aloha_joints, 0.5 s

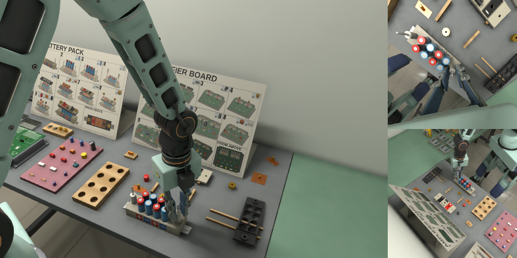R joints -6 30 -7 129 9 22 -85, 398 -1 70, 0 0 -100, 97 -23 0, 21. Torso joints 394. Base. Camera 81 -350 675, 58 55 -59, 70 -72 2
[-0.103, 0.524, -0.117, 2.248, 0.156, 0.376, -1.480, 0.15, 0.394, 0.000, 0.000, 0.000]

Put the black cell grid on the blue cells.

[-0.119, 0.439, -0.148, 2.231, 0.134, 0.480, -1.444, 0.44, 0.394, 0.000, 0.000, 0.000]
